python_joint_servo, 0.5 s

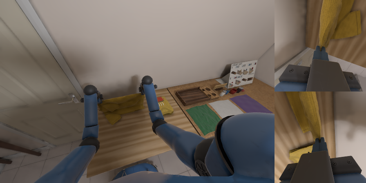R joints 0 30 92 0 -103 -90, 659 -219 190, 34 0 -94, 94 0 34, 4. L joints -6 31 92 -2 -103 -85, 657 164 190, 33 0 -94, -94 1 -33, 5. Torso joints 787. Base. Camera 109 -21 819, 67 -18 -72, -26 -97 0
right.servo_j([0.008, 0.531, 1.606, 0.004, -1.793, -1.579])
right.gripper.move(0.004)
left.servo_j([-0.102, 0.536, 1.598, -0.032, -1.796, -1.487])
left.gripper.move(0.005)
torso.move(0.787)
base.move(0.000, 0.000, 0.000)

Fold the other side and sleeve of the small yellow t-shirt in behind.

right.servo_j([0.007, 0.543, 1.604, 0.005, -1.800, -1.578])
right.gripper.move(0.007)
left.servo_j([-0.102, 0.548, 1.595, -0.032, -1.799, -1.487])
left.gripper.move(0.006)
